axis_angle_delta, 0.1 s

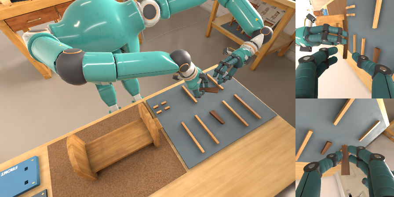R 469 284 923, 9 55 -83, -67 65 36, 9, tips 0 -13 144, 12 13 146, -12 14 146. L 476 356 954, 16 -89 -43, 14 45 -88, 30, tips 0 24 146, 12 -23 147, -12 -23 147. Base. Camera 742 -77 1445, -54 21 -81, 45 89 -8

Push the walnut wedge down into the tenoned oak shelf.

right position: 0.0 0.0 0.0; rotation: -0.18 -0.46 0.87 0.1; gripper: 0.0; thumb: 0.0 2.8 -1.6; index: 0.0 -2.3 -1.1; middle: 0.0 -2.4 -1.2
left position: 0.1 -0.3 -0.2; rotation: -0.04 -0.44 0.89 2.2; gripper: 3.0; thumb: 0.0 0.0 0.0; index: 0.0 0.0 0.0; middle: 0.0 -0.1 0.0
base: 0.0 0.0 0.0
